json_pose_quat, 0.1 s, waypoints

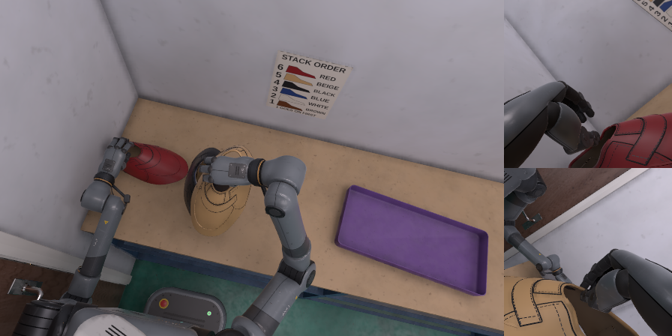R 492 -79 434, 28 44 -85, -24 89 38, 0, tips 17 42 123, 24 57 124, 6 55 124, -13 51 120. L 632 278 135, 74 3 -67, -67 8 -74, 25, tips 17 -26 123, 25 -68 125, 6 -68 125, -14 -68 121. Camera 190 -175 1221, 40 0 -92, 19 -98 9
{"right": {"position": [0.492, -0.079, 0.434], "rotation": [0.166, -0.089, 0.958, 0.215], "gripper": 0.000, "thumb": [0.017, 0.042, 0.123], "index": [0.024, 0.057, 0.124], "middle": [0.006, 0.055, 0.124], "ring": [-0.013, 0.051, 0.120]}, "left": {"position": [0.632, 0.278, 0.135], "rotation": [0.307, -0.624, 0.667, -0.267], "gripper": 0.025, "thumb": [0.017, -0.026, 0.123], "index": [0.025, -0.068, 0.125], "middle": [0.006, -0.068, 0.125], "ring": [-0.014, -0.068, 0.121]}}

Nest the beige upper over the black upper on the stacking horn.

{"right": {"position": [0.482, -0.034, 0.415], "rotation": [0.199, -0.158, 0.943, 0.216], "thumb": [0.020, 0.068, 0.110], "index": [0.023, 0.040, 0.117], "middle": [0.006, 0.047, 0.120], "ring": [-0.013, 0.049, 0.119]}, "left": {"position": [0.632, 0.279, 0.135], "gripper": 0.026, "index": [0.025, -0.067, 0.125]}}
